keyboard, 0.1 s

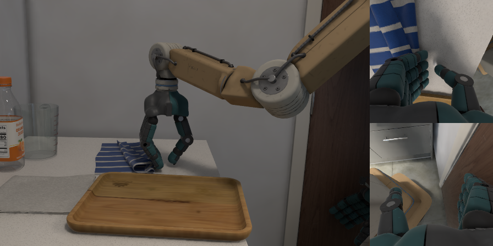R 616 624 1244, -66 75 4, 9 3 100, 156, tips 0 -96 181, 43 93 184, 14 93 184, -14 93 184, -43 93 184. L -43 302 991, 0 100 0, 99 0 15, 15, tips 0 22 180, 43 -19 184, 14 -19 184, -14 -19 184, -43 -19 184. Camera 1245, 1 21 98, 100 -3 0

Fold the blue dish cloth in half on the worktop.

L> a7 s1
